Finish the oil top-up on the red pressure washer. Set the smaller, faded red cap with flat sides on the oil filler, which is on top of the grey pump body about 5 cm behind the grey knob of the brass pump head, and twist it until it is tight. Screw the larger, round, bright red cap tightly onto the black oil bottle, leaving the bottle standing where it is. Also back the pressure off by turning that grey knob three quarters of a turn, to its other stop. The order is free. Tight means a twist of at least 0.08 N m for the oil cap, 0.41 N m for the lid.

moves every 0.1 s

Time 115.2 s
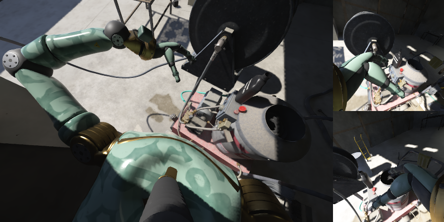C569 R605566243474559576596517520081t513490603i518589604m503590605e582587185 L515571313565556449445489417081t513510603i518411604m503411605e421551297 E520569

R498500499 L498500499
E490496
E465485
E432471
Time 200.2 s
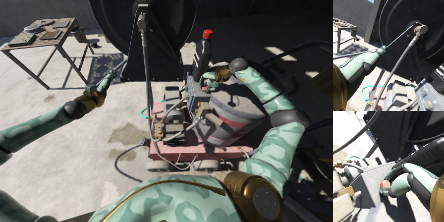C555 R548600358501600500458501591021t513523604i518556605m503557605e584566289 L456580341582534546549500413024t547413562i522380581m503371586e407557252 E486554

hold
hold
R499499499
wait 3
R500492496
R499484493501500501500
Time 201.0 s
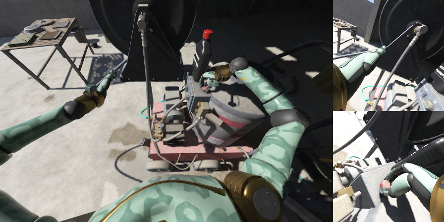C555 R548599357501600500458500591021t513523604i517555605m503557605e584566288 L456580341582534546549500413024t547413562i522380581m503371586e407557252 E486554

R491480490505500502500
R480482488509500504500
R470491489513500506500
R463500491516501507500
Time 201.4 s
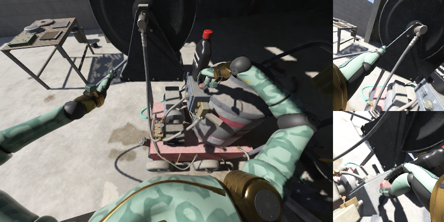C555 R541592354495599513459486590021t513523604i517555605m503557605e587565286 L456580341582534546549500413024t547413562i522380581m503371586e406557252 E486554

R460507491517500508500
R459512490516499508500e499513504
R463525488512499506500
R469537487508500504500
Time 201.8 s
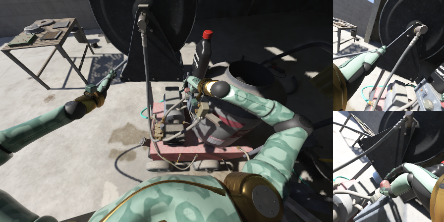C555 R524599351485593535461463584021t513523604i517555605m503557605e587570286 L456581342582534546549500413024t547413562i522380581m503371586e407558253 E486554

R476545486505500503500
R482549486
R484550487
R484549487
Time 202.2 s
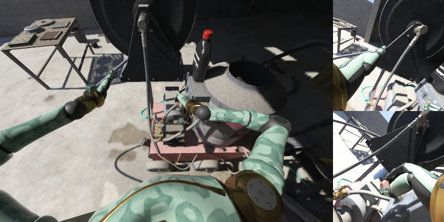C555 R515617346483591538462458582021t513523604i517555605m503557605e583579290 L456581342582534546549500413024t547413562i522380581m503371586e407558253 E486554

R484549487e485529508
R485549488e481531507
R487544489e482529504
R489536490
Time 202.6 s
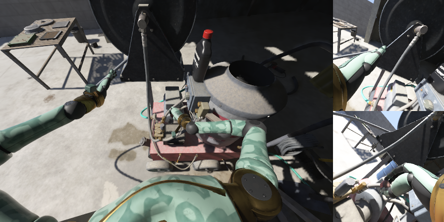C555 R508640340483591538462458583021t513523604i517555605m503557605e576591293 L456580342582534546549500413024t547413562i522380581m503371586e407557252 E486554

R492526492
R494517495
R497508497
R500502499
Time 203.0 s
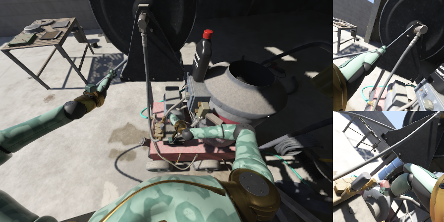C555 R505649338483591539462458582021t513523604i517555605m503557605e572596293 L456580341582534546549500413024t547413562i522380581m503371586e407557252 E486554

hold
hold
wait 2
Rt500513497m501495498
R501499500
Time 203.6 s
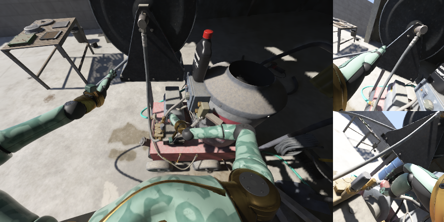C555 R505649338483591538462458583021t513522604i517555605m504557605e572596293 L456580342582534546549500413024t547413562i522380581m503371586e407557252 E486554

hold
R501500499
hold
hold
R500503499497497498500
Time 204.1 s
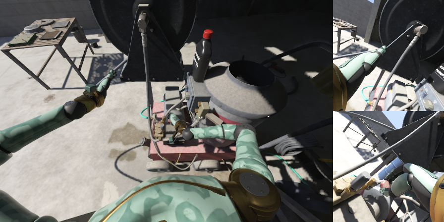C555 R505649338483591538462458583021t512522605i517555605m504557605e572596293 L456580342582534546549500413024t547413562i522380581m503371586e407557252 E486554

R501507499494494496500
R502511500491491493500
R502513500489489492500
R501513499488489492500
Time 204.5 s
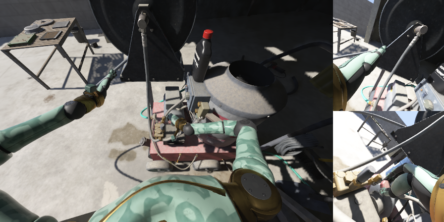C555 R506654338488596525449473581021t512522605i517555605m504557605e572592295 L456580342582534546549500413024t547413562i522380581m503371586e407557252 E486554

R501513498488489492500
R501516498488488492500
R500519499489489493500
R499523500491492494500
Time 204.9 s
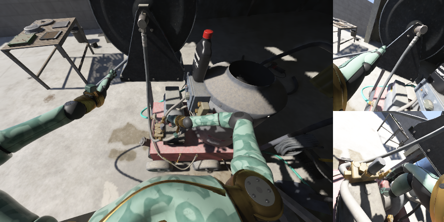C555 R506661337496600506433493574021t512522605i517555605m504557605e565586300 L456580341582534546549500413024t547413562i522380581m503371586e407557252 E486554

R498526499494494496500
R497524497497497498500
R498520497
R499514497
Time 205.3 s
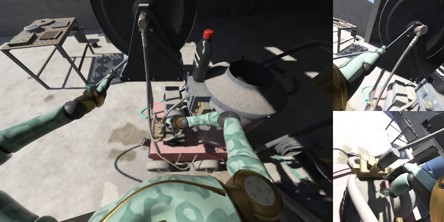C555 R506671337500600499429501571021t512522605i517555605m504557605e557589302 L456580341582534546549500413024t547413562i522380581m503371586e407557252 E486554

R499509498
R500504498
R500501498t502513496
hold
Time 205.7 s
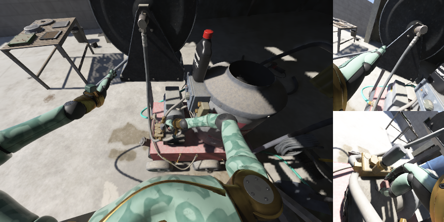C555 R505674337500600500429500571021t512522604i517555605m504557605e556592301 L456580341582534546549500413024t547413562i522380581m503371586e407557252 E486554

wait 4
R501500498
hold
hold
hold
R500501498
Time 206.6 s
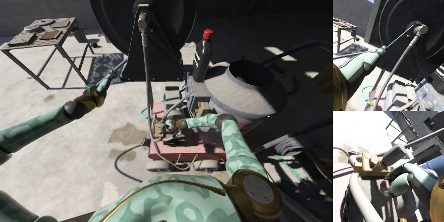C555 R505674337500600500429500571021t513522604i517555605m504557605e557592301 L456580341582534546549500413024t547413562i522380581m503371586e407557252 E486554

R500502498
R499503498
R499504498
R500505498
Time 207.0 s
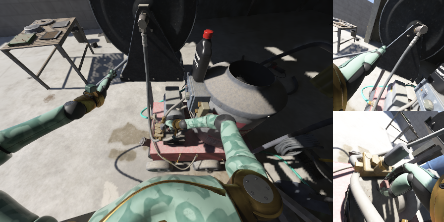C555 R505675336500600500429500571021t513522604i517555605m504557605e556593301 L456580341582534546549500413024t547413562i522380581m503371586e407557252 E486554

R500505498
R500505499
R501504499
R501504498
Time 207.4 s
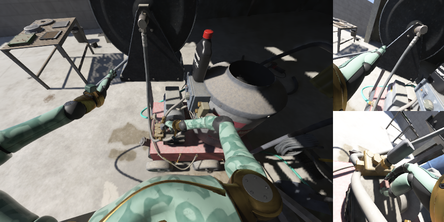C555 R505678336500600500429501571021t513522604i517555605m504557605e555595300 L456580341582534546549500413024t547413562i522380581m503371586e407557252 E486554

R501503498
R501503498
R501504499 L501500500
R501500499
